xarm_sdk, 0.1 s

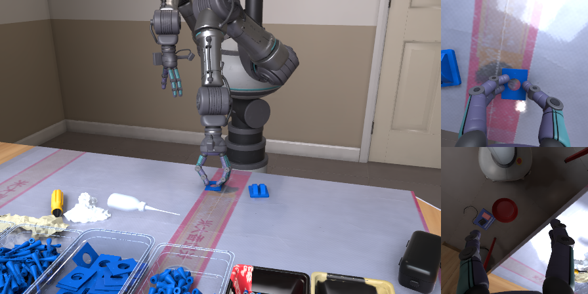R 271 52 870, 0 0 -100, 0 100 0, 83, tips 0 -50 96, 8 49 97, -8 49 97. L 298 351 734, 14 27 -95, 79 -61 -6, 18, tips 0 15 96, 8 -12 96, -8 -17 97. Camera 666 1063 1124, -44 -82 -36, -88 48 0
right.set_servo_cartesian([270.7, 51.9, 870.4, 180.0, 0.0, -179.9])
right.set_gripper_position(850)
right.move_thumb(0.0, -49.8, 96.1)
right.move_index(7.6, 49.0, 96.9)
right.move_middle(-7.6, 49.0, 96.9)
left.set_servo_cartesian([298.3, 351.3, 733.7, -176.6, -17.2, 51.2])
left.set_gripper_position(189)
left.move_thumb(0.0, 15.3, 95.7)
left.move_index(7.6, -11.7, 95.9)
left.move_middle(-7.6, -17.2, 96.8)

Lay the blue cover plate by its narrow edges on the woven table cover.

right.set_servo_cartesian([270.8, 52.0, 870.4, 180.0, 0.0, -179.9])
left.set_servo_cartesian([298.5, 351.3, 731.3, -176.6, -17.0, 51.3])
left.set_gripper_position(37)
left.move_thumb(0.0, 12.5, 94.8)
left.move_index(7.6, -11.9, 95.9)
left.move_middle(-7.6, -13.6, 96.1)
